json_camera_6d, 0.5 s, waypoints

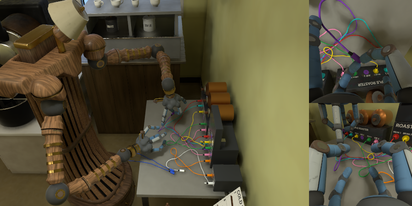R 40 209 1640, 79 -36 50, 42 91 -1, 76, tips 0 -48 179, 48 0 179, 0 47 179, -48 0 179. L 139 68 1757, 20 65 73, -70 -43 57, 5, tips 0 11 161, 121 0 176, 0 -13 162, -116 0 177. Base. Camera 1328, -5 -77 -64
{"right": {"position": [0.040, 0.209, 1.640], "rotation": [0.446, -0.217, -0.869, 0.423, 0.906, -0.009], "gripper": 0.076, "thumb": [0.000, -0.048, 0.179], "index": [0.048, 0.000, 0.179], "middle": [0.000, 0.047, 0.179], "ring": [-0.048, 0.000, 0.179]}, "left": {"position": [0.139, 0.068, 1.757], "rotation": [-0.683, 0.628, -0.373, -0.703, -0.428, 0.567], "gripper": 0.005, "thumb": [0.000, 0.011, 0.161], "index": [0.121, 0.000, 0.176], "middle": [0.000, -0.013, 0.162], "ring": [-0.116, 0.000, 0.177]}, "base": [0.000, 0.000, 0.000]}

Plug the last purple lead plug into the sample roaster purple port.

{"right": {"position": [0.025, 0.190, 1.696], "rotation": [0.515, -0.273, -0.812, 0.523, 0.851, 0.045], "gripper": 0.076, "thumb": [0.000, -0.048, 0.179], "index": [0.049, 0.000, 0.179], "middle": [0.000, 0.047, 0.179], "ring": [-0.048, 0.001, 0.179]}, "left": {"position": [0.148, 0.070, 1.773], "rotation": [-0.649, 0.652, -0.392, -0.735, -0.405, 0.543], "gripper": 0.000, "thumb": [0.000, -0.011, 0.139], "index": [0.121, 0.000, 0.176], "middle": [0.000, 0.020, 0.126], "ring": [-0.116, 0.000, 0.177]}, "base": [0.000, 0.000, 0.000]}
